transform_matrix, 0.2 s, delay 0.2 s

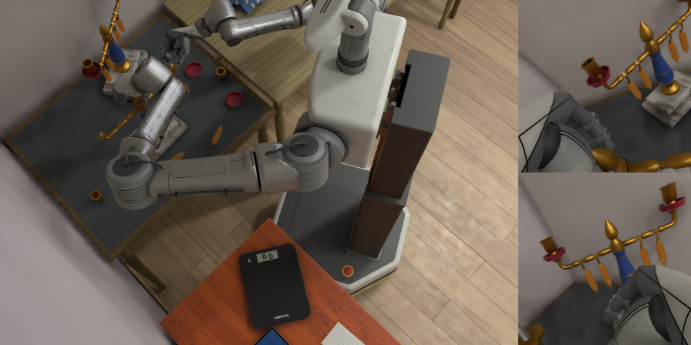R 647 -128 193, 16 83 -54, 98 -19 0, 16, tips 15 28 134, 16 73 136, 7 47 80, -11 43 71. L 663 49 262, 0 1 -100, -100 3 0, 22, tips 16 -33 133, 24 -71 135, 6 -72 135, -11 -68 131. Base. Camera -29 705 1702, 17 -34 -92, -95 -31 -7
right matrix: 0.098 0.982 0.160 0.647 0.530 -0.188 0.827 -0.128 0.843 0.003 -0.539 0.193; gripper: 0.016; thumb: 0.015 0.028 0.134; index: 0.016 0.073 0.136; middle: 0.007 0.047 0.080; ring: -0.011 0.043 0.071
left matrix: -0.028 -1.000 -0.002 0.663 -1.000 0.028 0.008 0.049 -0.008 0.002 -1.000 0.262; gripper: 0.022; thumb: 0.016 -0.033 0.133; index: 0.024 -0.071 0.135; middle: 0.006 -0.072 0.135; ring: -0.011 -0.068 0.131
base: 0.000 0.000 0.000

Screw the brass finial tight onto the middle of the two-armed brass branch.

right matrix: 0.098 0.982 0.160 0.647 0.530 -0.188 0.827 -0.127 0.842 0.004 -0.539 0.193; thumb: 0.015 0.027 0.134; index: 0.016 0.073 0.135; middle: 0.006 0.047 0.080; ring: -0.011 0.043 0.072
left matrix: -0.775 -0.632 -0.005 0.662 -0.632 0.775 0.003 0.053 0.002 0.005 -1.000 0.261; gripper: 0.007; thumb: 0.018 -0.063 0.121; index: 0.023 -0.051 0.128; middle: 0.006 -0.060 0.131; ring: -0.011 -0.066 0.131
